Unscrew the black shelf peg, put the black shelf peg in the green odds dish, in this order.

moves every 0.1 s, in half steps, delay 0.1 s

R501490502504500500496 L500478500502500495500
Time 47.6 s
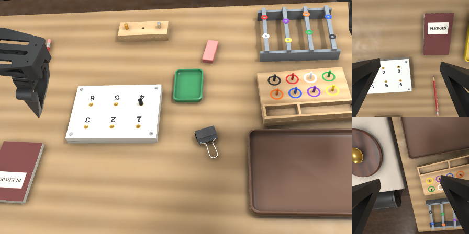C555 R549601340500600499402500518066 L430608334498600500402498519066

R487492505504510500500
R462496510503526498491
R425504517503552498500
R388514525502572499492
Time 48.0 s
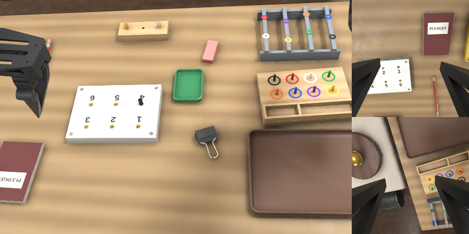C555 R546601340500600499404500528054 L430608334498600500402498519066

R364524528502586499500
R355528532502594499492
R353528533502596499500
R353526537504596500492
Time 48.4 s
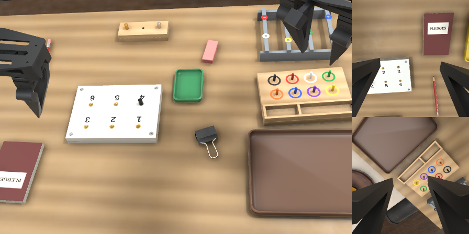C555 R525606344500600498431502572038 L430608334498600500402498519066

R354526539504596500500
R351528538504596500492
R351532538504598500500
R351536538504598500500
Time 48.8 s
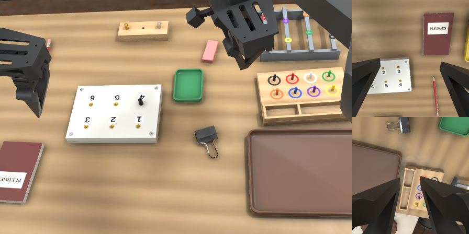C555 R502612349501600498482502598022 L430608334498600500402498519066

R354542539505598502500
R356550538505598502500
R369558533505590502500
R389562528505582502497
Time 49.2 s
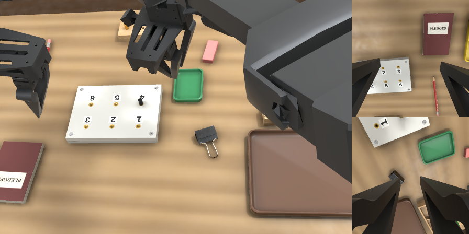C555 R480621354501600498541501591022 L430608334498600500402498519066

R418560521505566502497
R446552519504552502500
R469534515504534502500
R484514512
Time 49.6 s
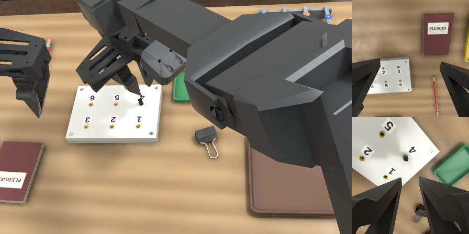C555 R467632356501600498572501570019 L430608334498600500402498519066

hold
R491490508
hold
R490496510503502505500
R487508514502506508500
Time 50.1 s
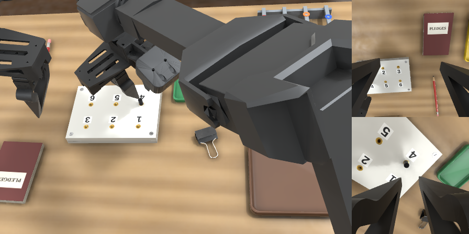C555 R467634356501600498575501566019 L430608334498600500402498519066

R487520517500508512500
R488528519500510512500
R491528517500510512500
R493524513499510510500
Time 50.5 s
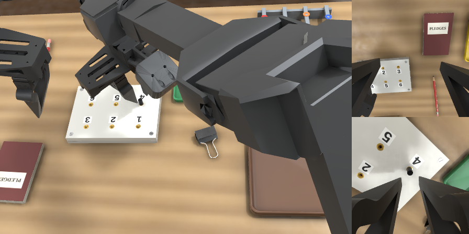C555 R465638357498600496577504564019 L430608334498600500402498519066

R495516507
hold
hold
hold
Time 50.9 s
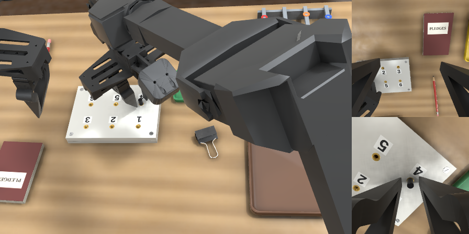C555 R465642358494600495579508561019 L430608334498600500402498519066

R499494503501502502481
hold
hold
R499494503
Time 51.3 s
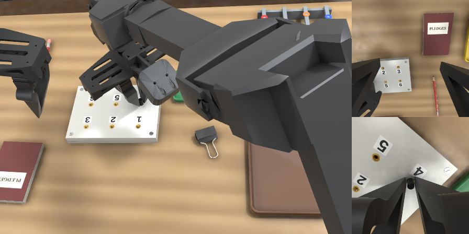C555 R465643358494600495579508560007 L430608334498600500402498519066

R499494503501500502500
R499488503504476502500
R497478506509436504500
R497476506512394505500
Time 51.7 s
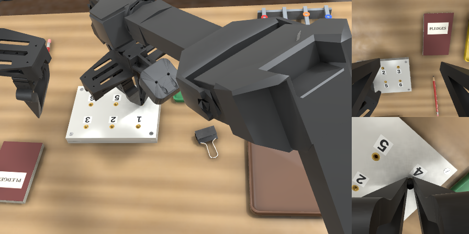C555 R465643358494600495575508565006 L430608334498600500402498519066

R498474508515368506500
R496474509517356506500
R494474510517352506500
R494474510517350506500
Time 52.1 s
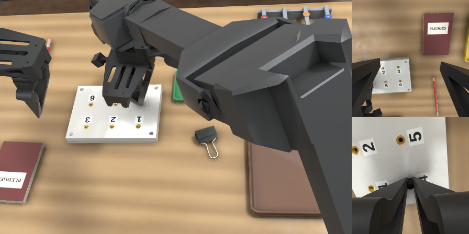C555 R465643359494600496499504600006 L430608334498600500402498519066

R494474510517350506500
R492474509517350506500
R492474509517352506500
R492474509517350506500
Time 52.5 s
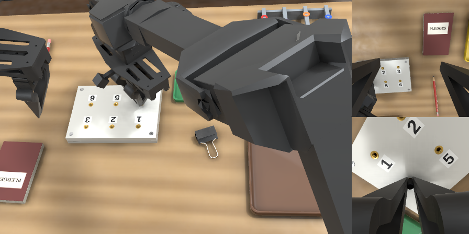C555 R465643359494600497429498570006 L430608334498600500402498519066

R492474509517350506500
R491474508518350508500
R491474508518350508500
R490474506518352508500
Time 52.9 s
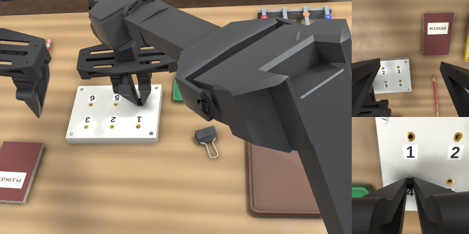C555 R464643359493600498401493489006 L430608334498600500402498519066

R490474506518352508500
R490474506517352509500
R490474503517352509500
R490472503517352509500
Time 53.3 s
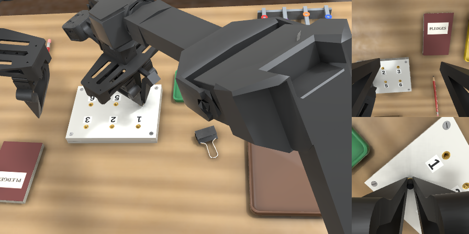C555 R464642359492600497456494410006 L430608334498600500402498519066

R492470502517352509500
R492468502517352509500
R492466502517350509500
R492464502517350509500
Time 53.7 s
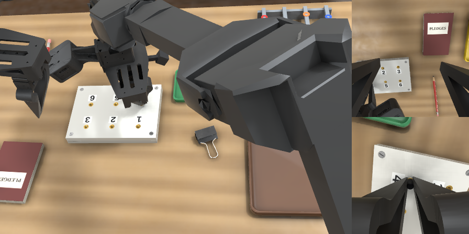C555 R464642359492600496531499405006 L430608334498600500402498519066

R495462503516350507500
R495460503516352507500
R495462503516352507500
R496462505516358507500
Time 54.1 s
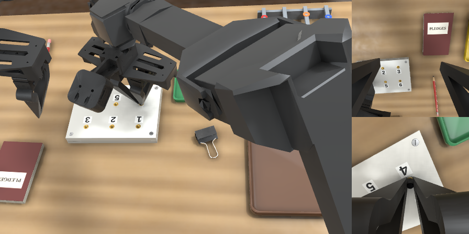C555 R464642358492600495593505464006 L430608334498600500402498519066

R497464506516366507500
R497464506513398507500
R495464507510440506500
hold
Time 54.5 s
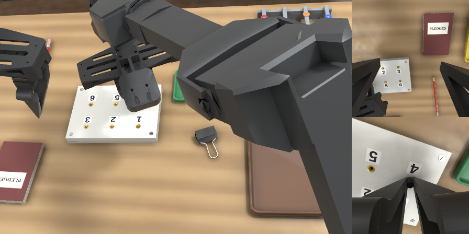C555 R464642358493600495593508535006 L430608334498600500402498519066

R494464506506494503500
hold
R494464506506500503514
hold
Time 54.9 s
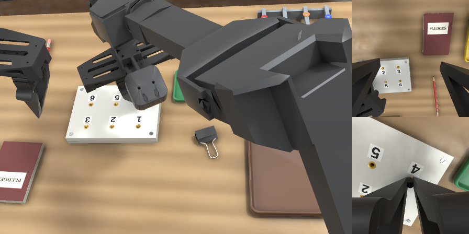C555 R464642358493600495591508540006 L430608334498600500402498519066

hold
hold
hold
R491468508505524504500
R491472508501562502500
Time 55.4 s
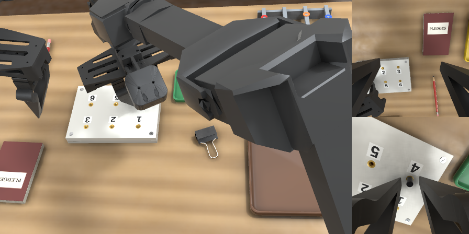C555 R465642358494600494592508539020 L430608334498600500402498519066

R491476508498602501500
R488478507496628500500
R489478509496642500500
R489480509496648500500
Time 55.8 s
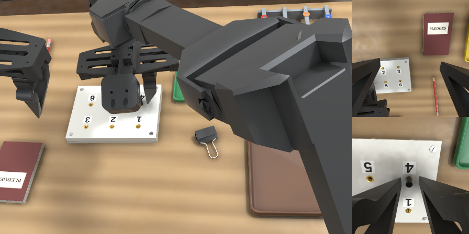C555 R464642358493600494599507492020 L430608334498600500402498519066

R491480508493650499500
R490478506493648499500
R491478505493648499500
R492478507493648499500
